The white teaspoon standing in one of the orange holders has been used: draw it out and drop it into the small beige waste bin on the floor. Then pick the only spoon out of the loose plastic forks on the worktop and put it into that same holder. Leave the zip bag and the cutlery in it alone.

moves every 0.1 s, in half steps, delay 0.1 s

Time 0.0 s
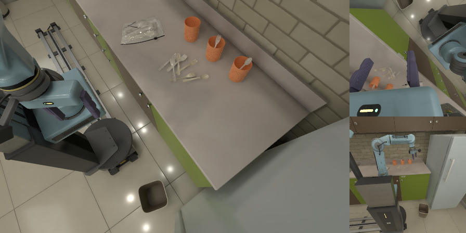C568 R436595287505599484400504492072e365549340

hold
R508502504498498498500
R520508510496494494495
R539514521492488488500
R555520529488482484495
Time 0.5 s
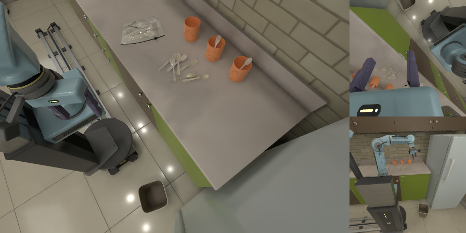C568 R440597289510598481401508487067e365549340

R575528540483476478500
R593534548479472474494
R603536556475468473500
R611540561471466473494
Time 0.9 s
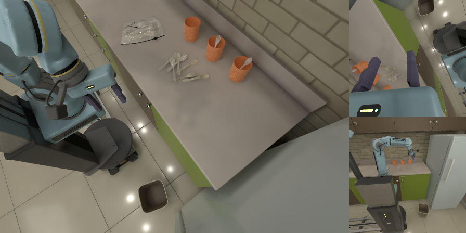C568 R459603299531590471408521466056e367549341

R616542563469466473500
R613538561469468475494
R605536560469470477500
R597534556469474479500
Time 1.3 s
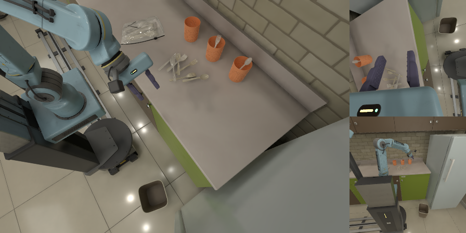C568 R483612312554575462424525441044e378550345

R589530552470478481494
R583528546472480483500
R577526542474482485500
R573526540474484487494e568526564
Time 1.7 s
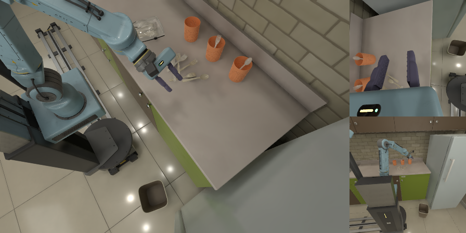C568 R501618323569558457436520426038e393553352

R569524540474486487500e564532579
R567522540474488487500e562534573
R563518537476488487495e559534555
R575524542474486489500e567542544
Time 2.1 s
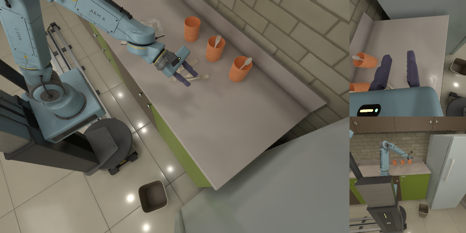C568 R514623330577545454444512418030e403559364

R593532554468484489496e581558546
R604538562468482491500
R604540564474478497500
R604540564482474504500
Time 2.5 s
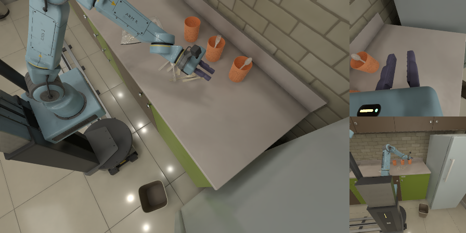C568 R537631344586529458457495410023e424574377

R599542562488472512497
R593542562498468518500
R591542562507462526500
R581538554513458530500
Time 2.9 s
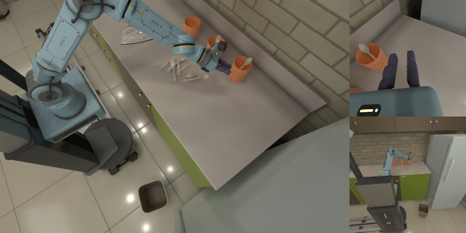C568 R555639356589537474477488403020e435584378

R573534552515458532500e559558461
R563528545517462530500e559562457
R553524539515466526500
R539516529512472520500
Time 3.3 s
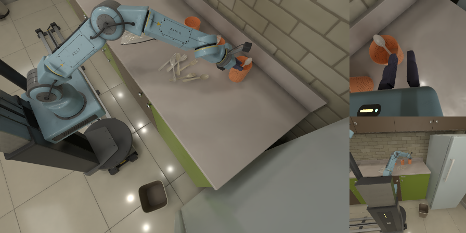C568 R570647367582557504508496400020e448598371

R526512519510480516500
R514504510506488508500
R506500504
hold
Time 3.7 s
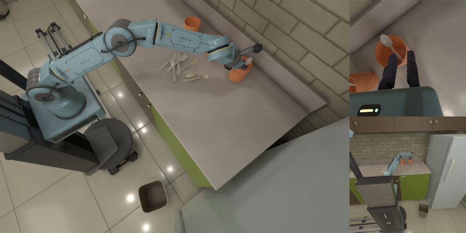C568 R575649371575564517520503402020e456608364

hold
hold
R510512504
R520524508
R526536509500500502500
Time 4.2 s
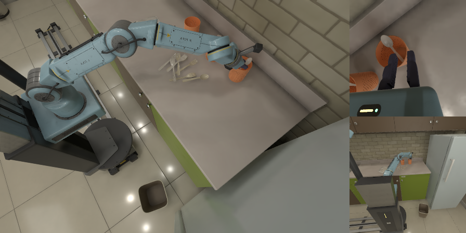C568 R576650372575564517520503402020e457610364

R526536507
R522536505
R516534504
R512526504
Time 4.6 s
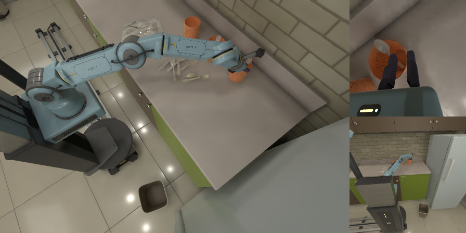C568 R581658373574565517520503402020e462624362

R510522504500500498480
R506514506
R500502508
hold
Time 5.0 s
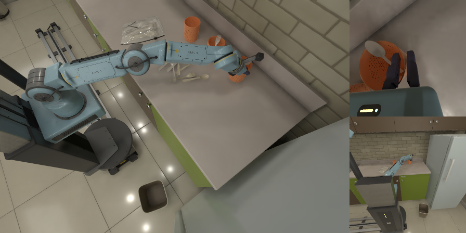C568 R583662374575564517520503402008e463630361

hold
R494502500500504500500
R484502498500510500500
R470500497500516500500
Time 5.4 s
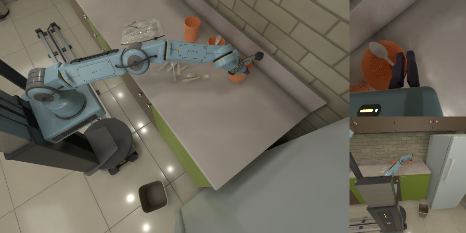C568 R582662375575564516518503402006e462625364

R462500491500520500500
R460500491498522502500
R462500491498524502500
R468500493498520500500
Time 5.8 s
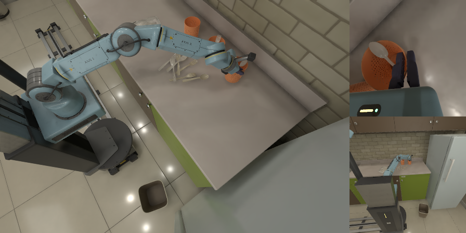C568 R574662373576564505503504400006e455613375

R478500495500512500516
R490500492500506500500
R498502492
R500502496
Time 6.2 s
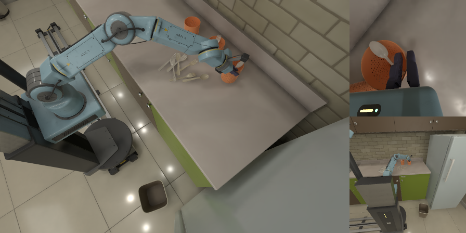C568 R570662371577564498495504400021e452610378

hold
hold
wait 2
R498486498
R494470498500500502500
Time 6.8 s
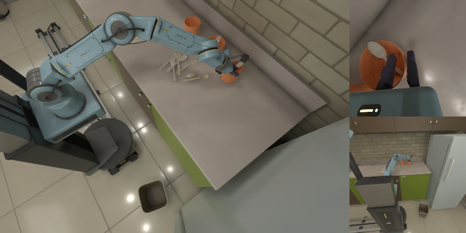C568 R570662371577564498495503400022e452610378

R488458502498498504500
R486460510496492510503
R485478522494484520500
R487498532493478528500
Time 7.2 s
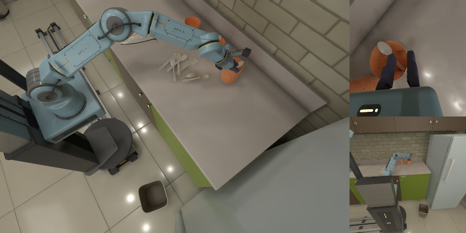C568 R567654372573569500499501400025e451606377

R493514534493476528500
R499522526497480522500
R506524516498488514500
R512524508498494506500
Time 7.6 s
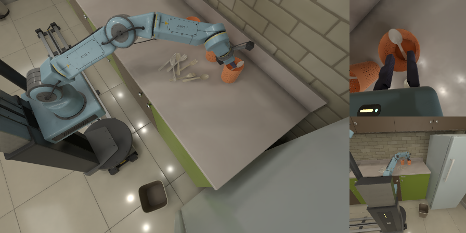C568 R566657379560580507514498401025e454611374

R516524506500498502500
R516524504
R516522504
R516522502
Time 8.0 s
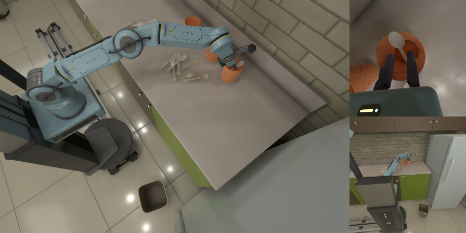C568 R569662380557582508516498401025e459620371

R516522500
R514520502500500500474
R506512506
R500504508
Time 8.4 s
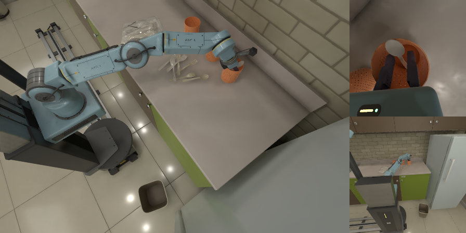C568 R572667380557582507516498401018e463631366

R498498508
R500498502
R502488500500500496500
R502474500502500494500
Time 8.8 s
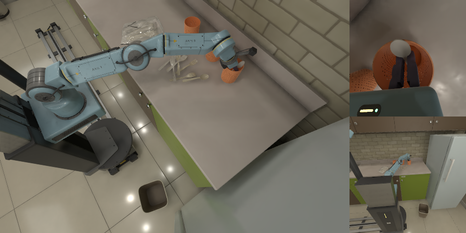C568 R572667381557582508516498401006e462630367

R502460502502500492500
R502454500502500490500
R502442502502500488500
R500430502502500488500
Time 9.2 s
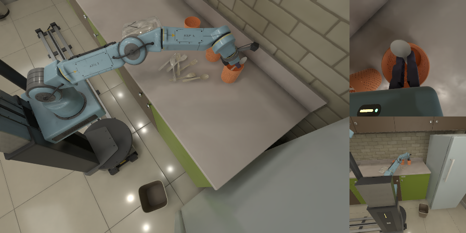C568 R573658382563577509516498401006e459622370

R500422500502500488500
R498414500502500488500
R498422500502500490500
R500430500502500492500
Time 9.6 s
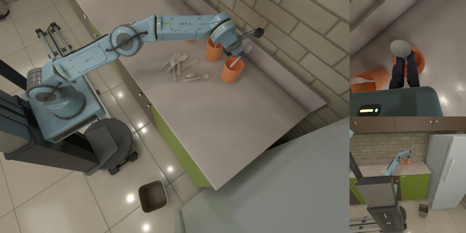C568 R573642382569572510516498401006e457615370

R500446498502500492500
R500466498
R500482502500500498500
hold
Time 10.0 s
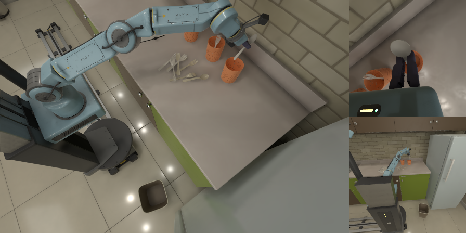C568 R572630382572568511516499401006e456611369

hold
hold
R490502484e482464504
R477502467
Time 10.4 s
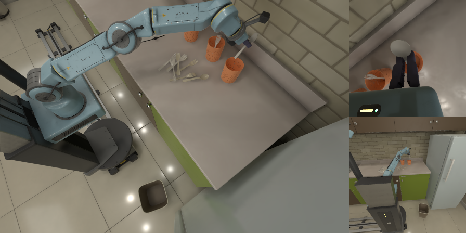C568 R572630380573568510516498401006e455608369

R463502453
R457506443
R448506429500500502500
R438506413
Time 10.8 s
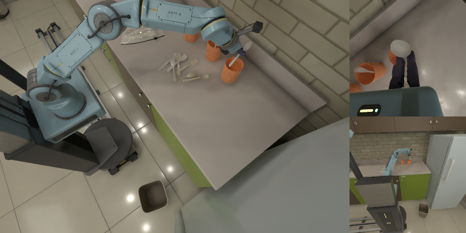C568 R563631368573568511516498401006e445592368

R430510400
R423510392500500504500
R421508388
R419510386
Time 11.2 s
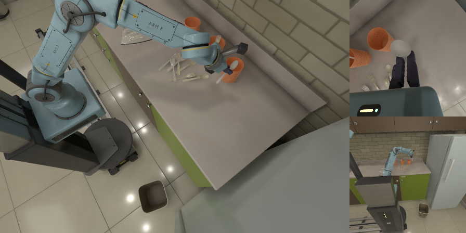C568 R549633348572569510516498401006e436580360

R419510386502502502500
R419510386e452460425
R419510386500500504500e454468427
R421508388e460476437
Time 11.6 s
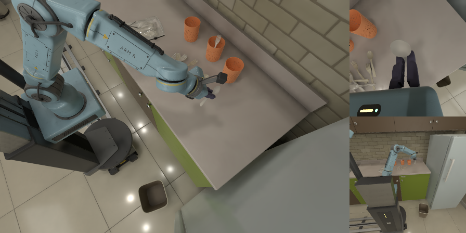C568 R529635319571570510515499401006e423567340

R423510390
R421512388502502502500
R419518386
R423526392500502502500
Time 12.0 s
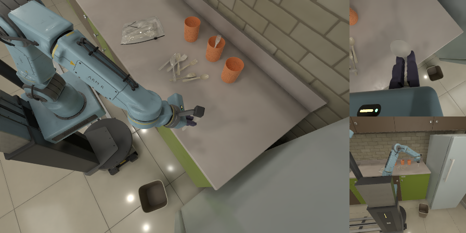C568 R514637298570570510514500401006e417565331

R423538392500502502500
R426550396500504502500
R428560402500504502500
R430574408500506502500
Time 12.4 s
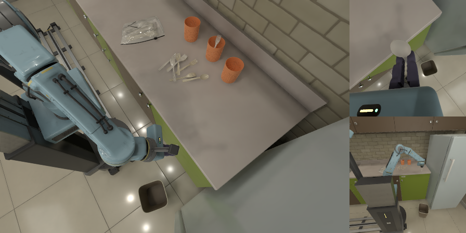C568 R496648272570571508512499401006e414566316

R436586413502508502500
R442598423500508502500
R448608433500508502500
R453620445500508502500
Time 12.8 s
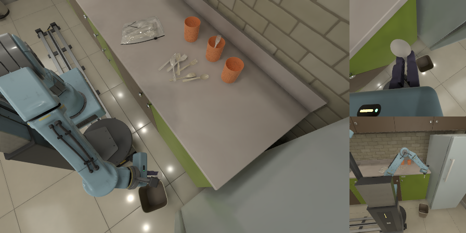C568 R485666257569572505507500400006e416572305

R459626455500510502500
R467628465500510500500
R473628473500510500500
R477632479500510500500
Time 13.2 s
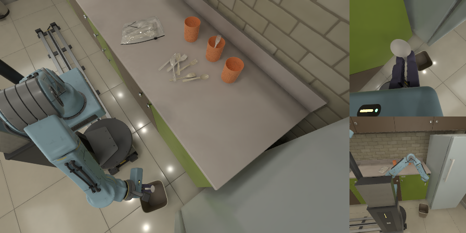C568 R476697246569573500499500400006e423592286

R480634482500510502500
R480636484500512502500
R480638486500512500500e521610451
R482634486500510500500e515614456
